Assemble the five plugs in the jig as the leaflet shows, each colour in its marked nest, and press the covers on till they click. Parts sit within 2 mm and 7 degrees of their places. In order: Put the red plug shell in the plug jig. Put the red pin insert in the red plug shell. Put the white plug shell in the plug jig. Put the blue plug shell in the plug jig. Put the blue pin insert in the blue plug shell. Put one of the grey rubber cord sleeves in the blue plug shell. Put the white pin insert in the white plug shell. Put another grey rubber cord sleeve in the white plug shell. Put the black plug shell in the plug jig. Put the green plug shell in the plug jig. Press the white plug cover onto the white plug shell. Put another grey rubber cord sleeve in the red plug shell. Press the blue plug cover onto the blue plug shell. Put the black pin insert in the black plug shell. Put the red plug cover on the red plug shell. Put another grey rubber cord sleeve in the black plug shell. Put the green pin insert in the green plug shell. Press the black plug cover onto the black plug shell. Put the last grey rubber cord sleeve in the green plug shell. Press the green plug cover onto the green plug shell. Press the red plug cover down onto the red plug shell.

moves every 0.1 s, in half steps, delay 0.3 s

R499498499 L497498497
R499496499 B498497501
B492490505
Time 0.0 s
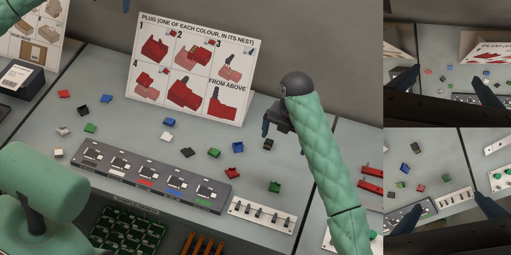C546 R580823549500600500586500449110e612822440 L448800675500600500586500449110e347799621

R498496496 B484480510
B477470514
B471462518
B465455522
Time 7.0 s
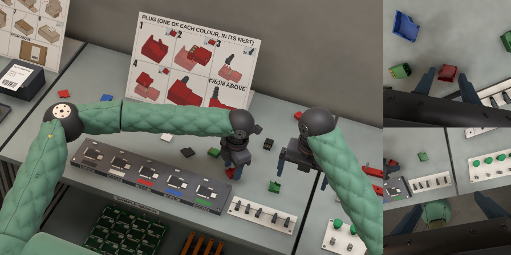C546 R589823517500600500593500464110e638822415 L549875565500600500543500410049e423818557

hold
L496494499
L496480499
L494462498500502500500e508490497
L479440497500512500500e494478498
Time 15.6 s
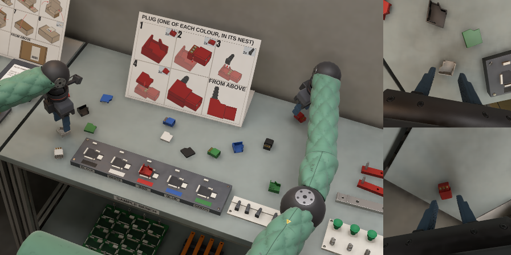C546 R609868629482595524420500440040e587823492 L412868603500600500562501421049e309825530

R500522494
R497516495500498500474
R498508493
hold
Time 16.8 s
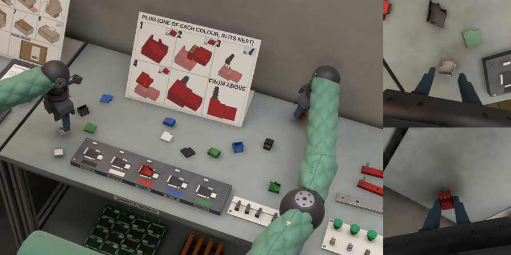C546 R609871629481595524422500437026e587826492 L412868603500600500562501421049e309825530

R413468442500424500500e504498496
R411482440499424501500e497506503
R410488439499424501500e496508504
R410488439499424501500e492506506
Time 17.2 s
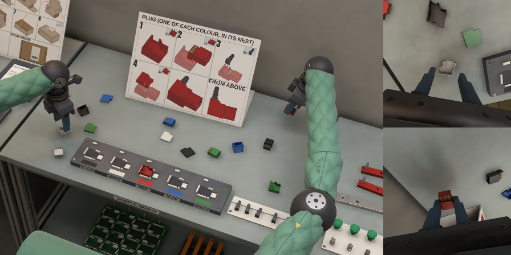C546 R595860621473595515454501411026e593820487 L412868603500600500562501421049e309824530

R414490440499426501500e487506512
R413492439499426501500
R413492439499424501500
R413492439499424501500
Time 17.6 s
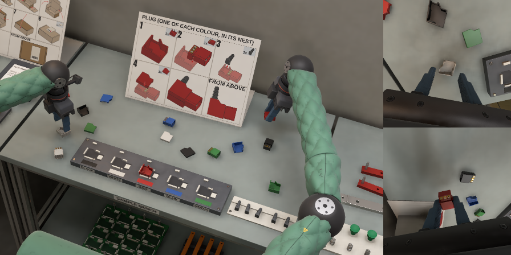C546 R577858609470595499507501400026e597819483 L412868603500600500562500421049e309825531

R413492442497424500500e474500520
R416492441499424499500
R413490442500424500500e474494520
R417490443499426501500e473476516
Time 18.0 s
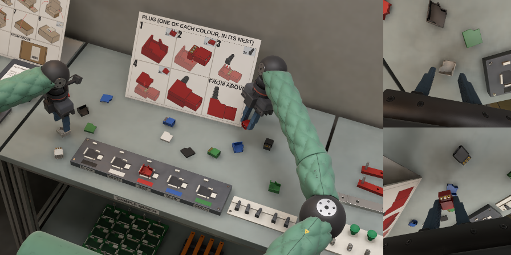C546 R558856597475595483557501418026e598819482 L412868603500600500562500421049e309825531

R417490443499426501500e467452516
R416490441500424500500e464444516
R419492444500426500500e460446518
R419492447500426500500e459456520
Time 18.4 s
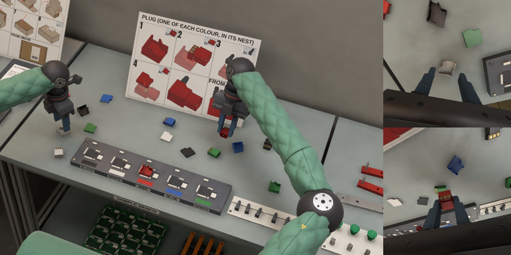C546 R540855586488595472592500461026e596815483 L412868603500600500562500421049e309825531

R419492447500426500500e454450518
R417492448500426500500e453456520
R420492448500426500500e457470521
R416496447499424501500e452462519
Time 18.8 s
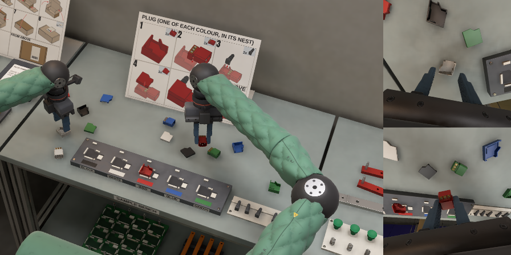C546 R522854575504595470599500514026e590802484 L412868603500600500562500421049e309825531

R419502450499428501500e452466519
R418508451500428500500e456486523
R426524456500430500500e465512528
R441536464500440500500e472524529
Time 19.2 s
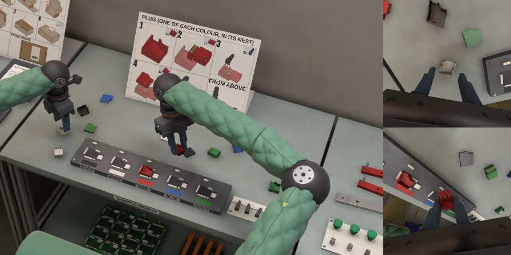C546 R505854565519595476578500563026e583791486 L412868603500600500562500421049e309824531

R463542475500462500500e480530525
R482538487500480500500e487530521
R494528495e492524515
R500514497
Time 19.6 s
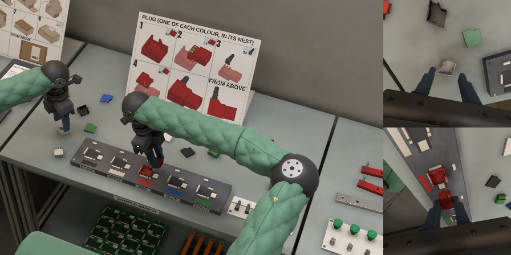C546 R491860557529595487541500591026e577790489 L412868603500600500562500421049e309825531

hold
hold
R500496497
hold
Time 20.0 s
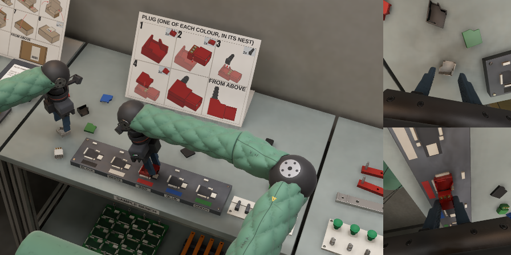C546 R489865557529595489536500593026e576792491 L412868603500600500562501421049e309824531

hold
hold
R503496497
R502494494
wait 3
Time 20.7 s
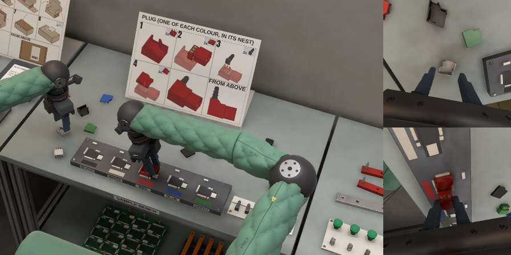C546 R489865557529595489536500593026e576793491 L412868603500600500562501421049e309824531

R501500499
R501504499
R501508499
R501508499500498500500
R501508499
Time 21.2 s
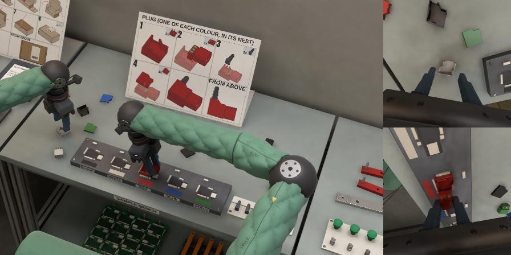C546 R489865556529595489536500593026e576793491 L412868603500600500562501421049e309824531

R501508499
R500508497
R500506497
R499506499
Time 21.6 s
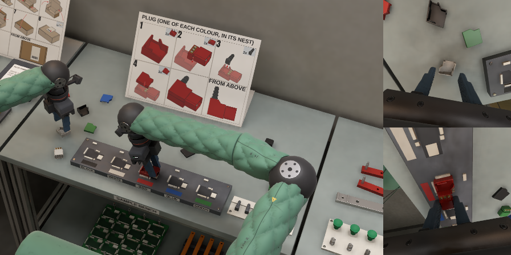C546 R489867557529595489536500593026e576794492 L412868603500600500562501421049e309824531

R499504499
R500502497
hold
hold
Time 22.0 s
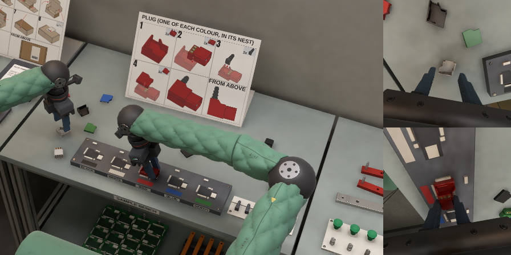C546 R489870557529595489535500593026e576795492 L412868603500600500562501421049e309824531

R501498499
hold
R501498499500500500514 L500498497
R500498497500500500510 L500508497
R500496497 L501518499
L501524499
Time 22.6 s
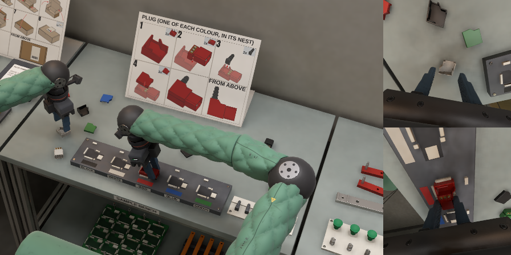C546 R489870557529595489535500593026e576795492 L412868603500600500562501421049e309824531

L503524497
L501520496
R503494497 L500516497500500500474
R503480497
